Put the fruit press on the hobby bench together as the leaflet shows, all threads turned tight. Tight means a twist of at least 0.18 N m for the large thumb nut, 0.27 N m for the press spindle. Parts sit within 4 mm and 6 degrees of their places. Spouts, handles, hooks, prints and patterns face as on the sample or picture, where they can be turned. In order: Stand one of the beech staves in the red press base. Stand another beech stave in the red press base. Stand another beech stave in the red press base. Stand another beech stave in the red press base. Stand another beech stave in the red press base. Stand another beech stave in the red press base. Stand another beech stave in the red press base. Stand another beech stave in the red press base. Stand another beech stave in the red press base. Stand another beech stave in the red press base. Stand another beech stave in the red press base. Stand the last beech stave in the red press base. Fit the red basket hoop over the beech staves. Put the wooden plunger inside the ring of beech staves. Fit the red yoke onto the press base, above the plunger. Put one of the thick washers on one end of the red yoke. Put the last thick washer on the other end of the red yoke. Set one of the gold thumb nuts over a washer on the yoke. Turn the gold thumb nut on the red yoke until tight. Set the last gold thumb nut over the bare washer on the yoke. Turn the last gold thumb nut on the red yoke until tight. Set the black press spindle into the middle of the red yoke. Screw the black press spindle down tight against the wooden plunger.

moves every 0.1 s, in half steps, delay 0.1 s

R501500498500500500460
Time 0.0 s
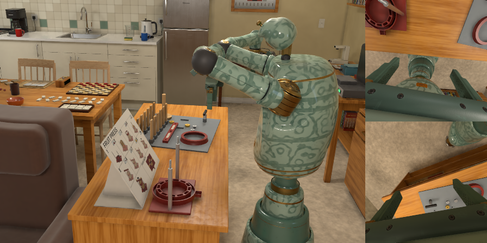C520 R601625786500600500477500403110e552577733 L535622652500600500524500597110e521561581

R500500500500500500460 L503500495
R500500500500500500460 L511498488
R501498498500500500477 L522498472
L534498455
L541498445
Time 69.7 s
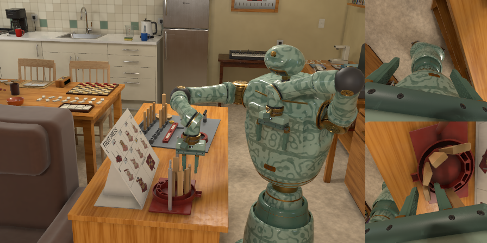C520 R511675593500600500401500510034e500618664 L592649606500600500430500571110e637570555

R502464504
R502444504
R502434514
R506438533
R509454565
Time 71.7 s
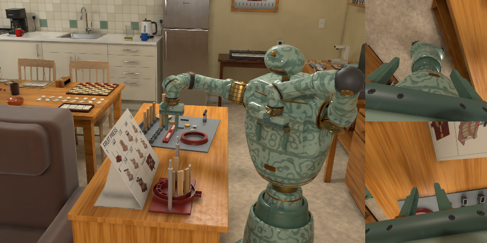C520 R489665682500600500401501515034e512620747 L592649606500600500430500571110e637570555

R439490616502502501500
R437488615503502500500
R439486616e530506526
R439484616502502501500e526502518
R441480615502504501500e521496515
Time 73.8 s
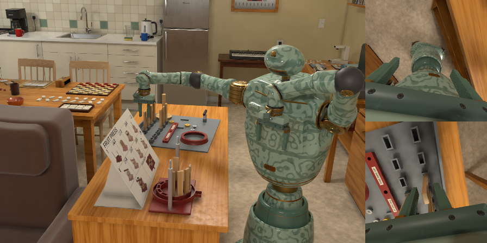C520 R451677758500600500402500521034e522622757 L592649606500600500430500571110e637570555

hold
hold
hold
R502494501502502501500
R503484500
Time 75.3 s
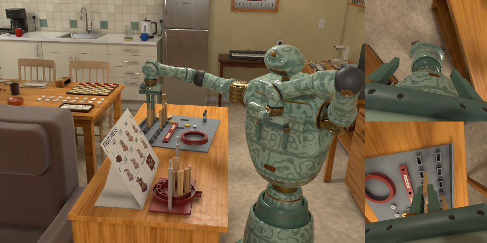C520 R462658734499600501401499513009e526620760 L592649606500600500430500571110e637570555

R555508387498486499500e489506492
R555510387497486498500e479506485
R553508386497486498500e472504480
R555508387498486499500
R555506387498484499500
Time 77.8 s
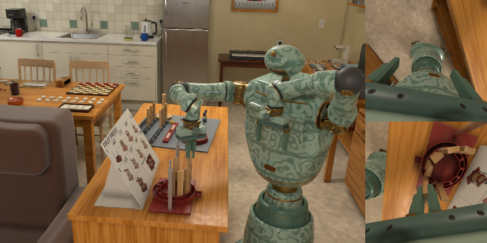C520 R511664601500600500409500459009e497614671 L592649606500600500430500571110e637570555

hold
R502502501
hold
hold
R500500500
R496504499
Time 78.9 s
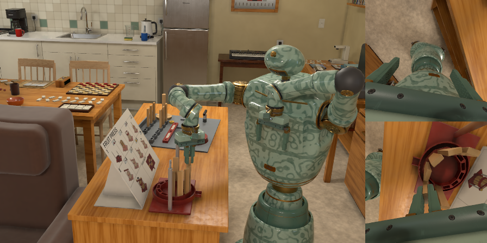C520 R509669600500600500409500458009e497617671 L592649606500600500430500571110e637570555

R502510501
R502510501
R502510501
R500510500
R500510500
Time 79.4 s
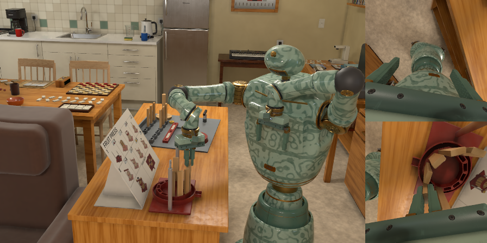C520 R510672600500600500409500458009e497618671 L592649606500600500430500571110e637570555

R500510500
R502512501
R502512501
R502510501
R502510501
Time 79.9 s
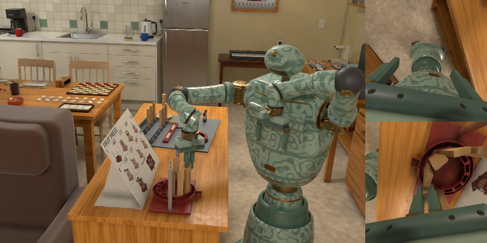C520 R510675600500600500409500458009e497620671 L592649606500600500430500571110e637570555

R502510501
hold
R500500500
hold
hold
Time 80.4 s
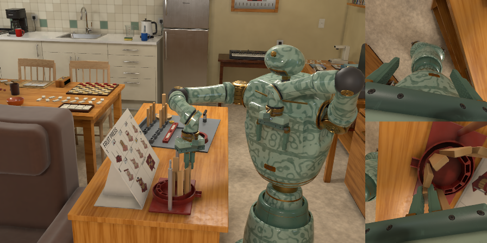C520 R510675600500600500409500458009e497620671 L592649606500600500430500571110e637570555

hold
hold
hold
R500500500500500500525
hold
R502500501
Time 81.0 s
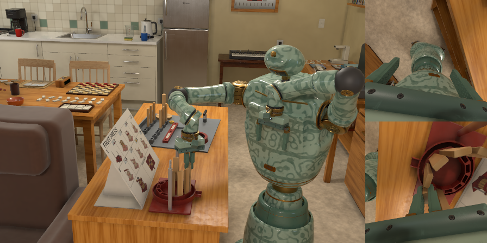C520 R510675600500600500409500458016e497620671 L592649606500600500430500571110e637570555

hold
hold
R500490500
R499478502
R502458501
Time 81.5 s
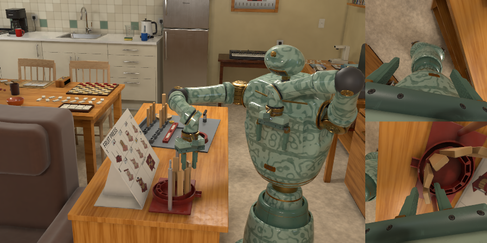C520 R510675600500600500409500458034e497620671 L592649606500600500430500571110e637570555

R500438503
R502426514500502500500
R504424532
R507438563501504498500
R511454593501508498500
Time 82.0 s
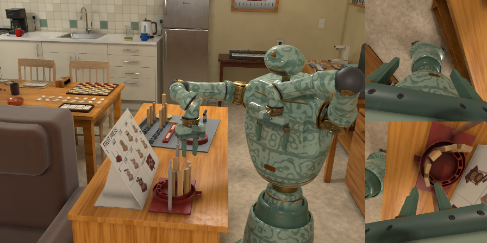C520 R510660603500600500409500459034e497611673 L592649606500600500430500571110e637570555

R508472613500512500500
R504486623502512501500
R498498625503514500500
R490508625501514498500
R482516624501514498500
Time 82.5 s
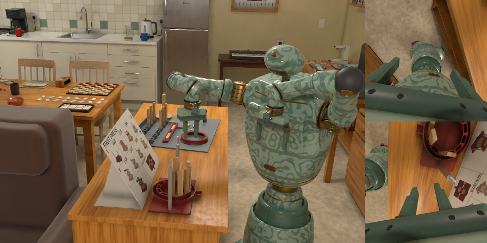C520 R511653631500600500405500468034e494609700 L592649606500600500430500571110e637570555

R473522623503514500500
R467524621503514500500
R463526618503514500500
R462522620503514500500
R461518619502514501500
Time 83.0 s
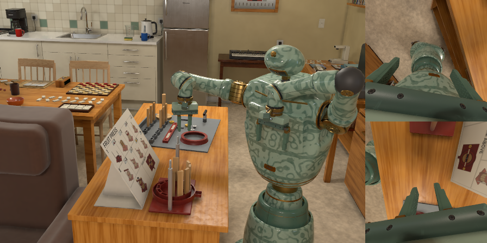C520 R504658662500600500402500480034e502616732 L592649606500600500430500571110e637570555

R462512620500514500500
R461510622502514501500
R461504622503514500500
R461500622503514500500
R459496621502514501500
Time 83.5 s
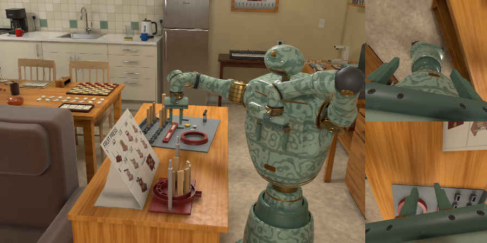C520 R494661692500600499400500492034e522622757 L592649606500600500430500571110e637570555

R457492621502514501500e561504538
R457490621502514501500e554502531
R458488619503514500500e544494524
R461488622503514500500
R463488623503514500500
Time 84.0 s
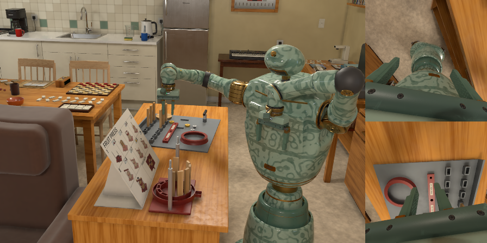C520 R484659723500600499400501505034e537623767 L592649606500600500430500571110e637570555

R466490622502514501500
R467492624502514501500e515486506
R471500621502514501500e512492504
R476512615503512500500e504496501
R481532594504508501500
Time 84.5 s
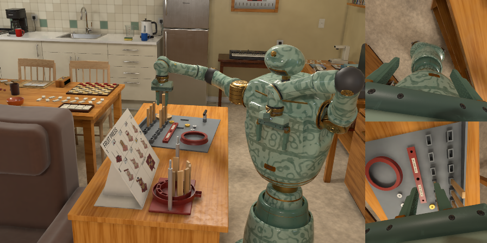C520 R475657754501600499402501517034e543619769 L592649606500600500430500571110e637570555

R486550566
R491564538
R496568517
R499556504e504530501
R500536500
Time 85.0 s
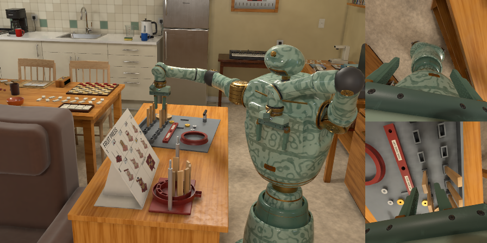C520 R472670768501600500402501521034e543622769 L592649606500600500430500571110e637570555

R500518500
hold
hold
hold
R502498501500500500466
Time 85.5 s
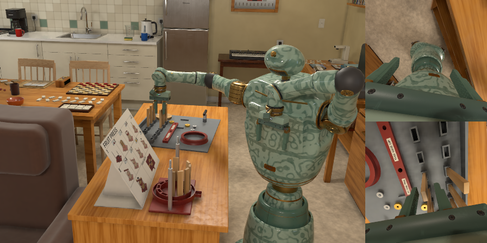C520 R472675768500600501402500521034e543626769 L592649606500600500430500571110e637570555

hold
hold
hold
R500496500
R504486498499502502500
R507468497
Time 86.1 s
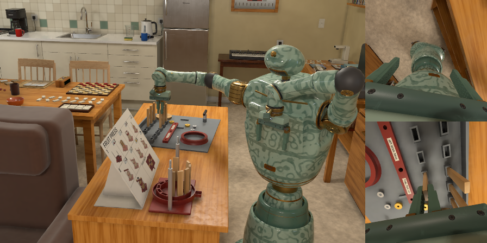C520 R472675769501600500402501521009e543625769 L592649606500600500430500571110e637570555

R508446499
R510432490500502500500
R518432471500508500500e508478503
R528444449500514500500e514490505
R541464421500524500500e520502507
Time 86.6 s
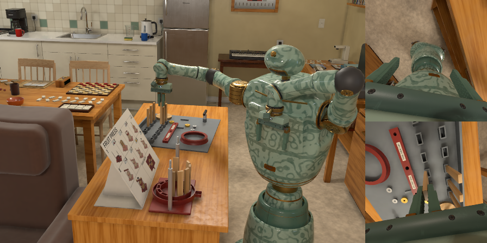C520 R474661766500600500403500524009e545620770 L592649606500600500430500571110e637570555

R548482400498534499500e518504505
R550496386498542499500
R547504381497546498500
R539508378498546499500
R536512376498546499500
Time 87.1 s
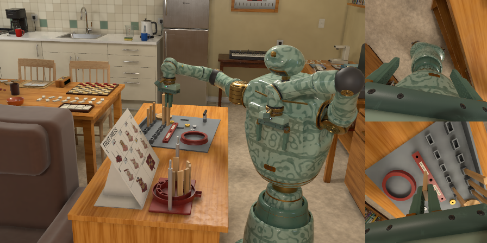C520 R486657741499600501415499552009e547622771 L592649606500600500430500571110e637570555

R530512374498548499500
R528512373496548499500
R528510373497548500500
R528508373497546500500
R528504373497546500500
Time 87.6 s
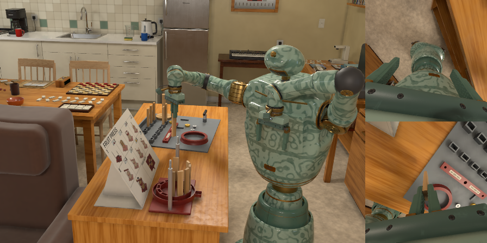C520 R493660709500600501444499583009e533626764 L592649606500600500430500571110e637570555

R531500373497546500500
R534494375498548499500
R536490376497548498500
R537484377496548499500e422448402
R537478377497546500500e430446390
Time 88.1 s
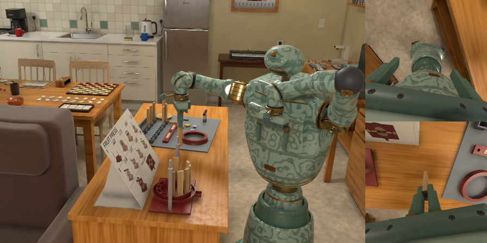C520 R500660680500600501478499598009e511619746 L592649606500600500430500571110e637570555

R536474376497546500500e440448380
R531474375498548499500e450456377
R522476374497548498500e465462373
R512484372497546498500
R500492371497546500500
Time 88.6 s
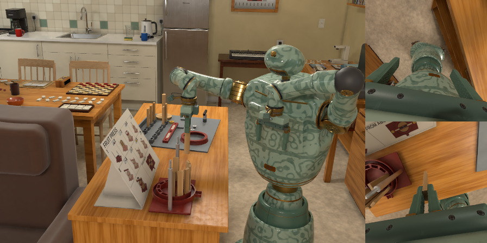C520 R509654645500600501524499597009e497607715 L592649606500600500430500571110e636570555

R489502373497544500500
R482514380497538500500
R480528396497528500500
R481540423499516502500
R487544452499508502500
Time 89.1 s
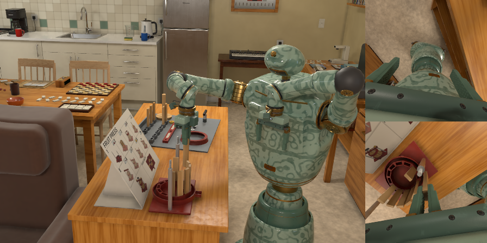C520 R506656614501600501555499584009e495606685 L592649606500600500430500571110e637570555

R493538478
R497526493
R500512500
hold
hold
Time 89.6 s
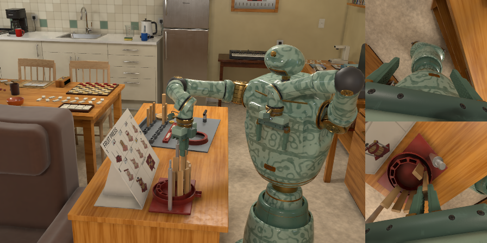C520 R504664608500600500558500582009e496611679 L592649606500600500430500571110e637570555

hold
R501502498
R501506496
R499510494498502499500
R499510494
R500510497
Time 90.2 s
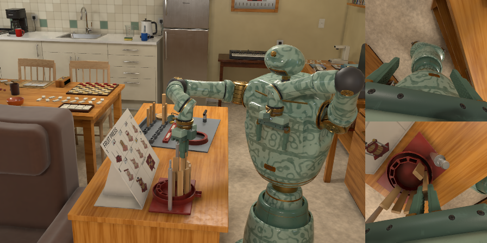C520 R504666607500600500559500581009e496611678 L592649606500600500430500571110e637570555

R503510500
R502510501
R502510501
R500512500
R500510500
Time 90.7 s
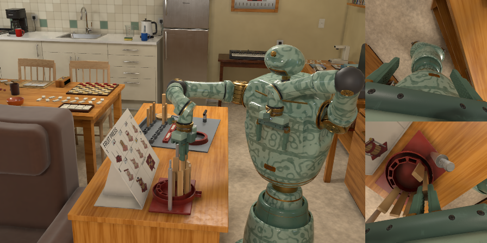C520 R504669607500600500559500581009e495613678 L592649606500600500430500571110e637570555

R500510500
R502510501499500502500
R502512501
R500512500
R500510500
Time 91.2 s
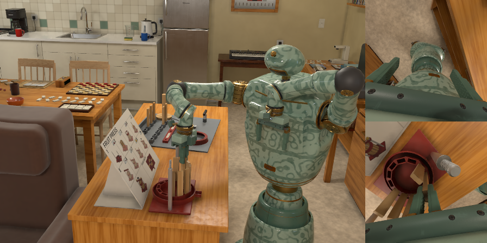C520 R504672607500600500559500581009e495615678 L592649606500600500430500571110e637570555

R500510500
R502510501
R502512501
hold
R500500500
